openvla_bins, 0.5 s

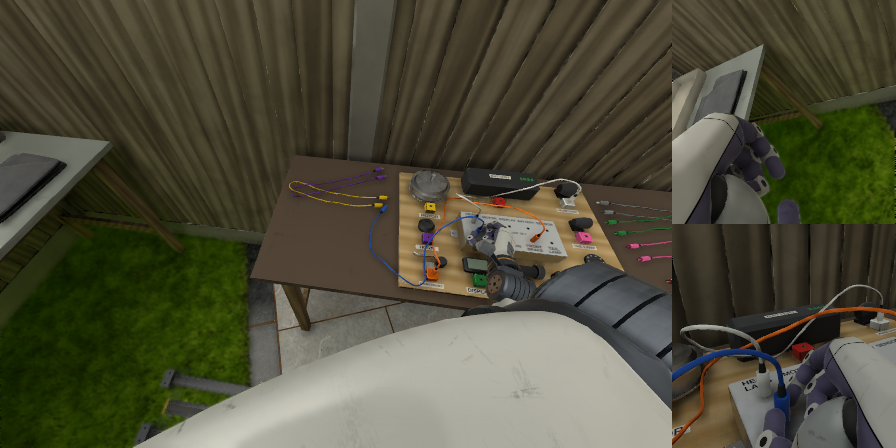R 398 25 739, -23 -20 95, 76 -65 5, 0, tips 26 37 106, 18 60 107, 6 45 62, -10 44 56, -22 42 50. L -563 140 314, 0 57 82, 37 76 -53, 10, tips 17 -29 107, 18 -65 108, 6 -43 74, -10 -40 66, -21 -40 59. Base. Head -22 55. Camera 1474, 0 -57 -82

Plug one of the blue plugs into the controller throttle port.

129 119 121 128 128 128 12 128 125 128 127 130 128 128 128 128 128 128 128 128 128 128 128 128 128 128 128 128 27 128 128 128 128 128 128 128 128 128 128 128 128 128 128 128 128 128 128 128 128
